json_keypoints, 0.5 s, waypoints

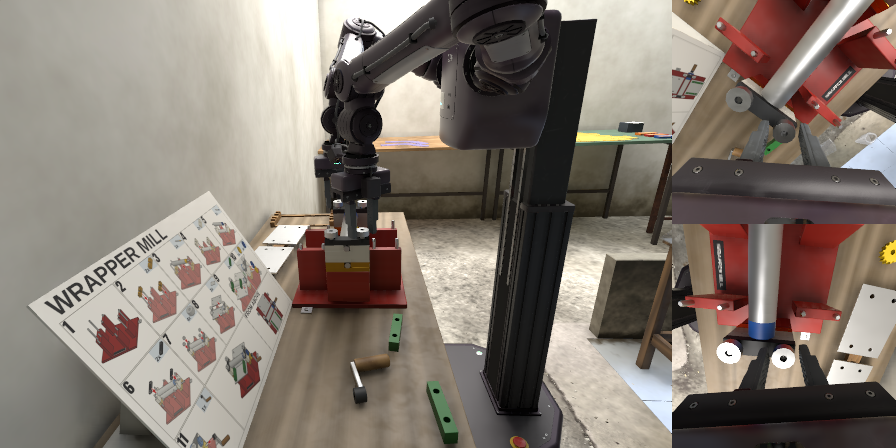R 409 55 172, 0 0 -100, 98 18 0, 37. L 346 266 175, 0 0 -100, -83 -56 1, 37. Base. Camera 338 960 440, 8 -94 -34, -100 -7 -4
{"right": {"points": [409.3, 55.7, 292.3, 381.4, 50.4, 172.3, 437.5, 60.6, 172.3]}, "left": {"points": [346.4, 266.1, 295.3, 322.0, 249.7, 175.5, 369.7, 281.7, 175.2]}, "base": [0.0, 0.0, 0.000]}

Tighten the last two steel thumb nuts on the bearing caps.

{"right": {"points": [409.3, 55.8, 292.9, 401.7, 27.9, 173.0, 418.4, 82.4, 172.8]}, "left": {"points": [346.3, 266.7, 294.6, 349.3, 237.1, 174.8, 342.6, 294.1, 174.3]}, "base": [-0.1, 0.0, 0.000]}
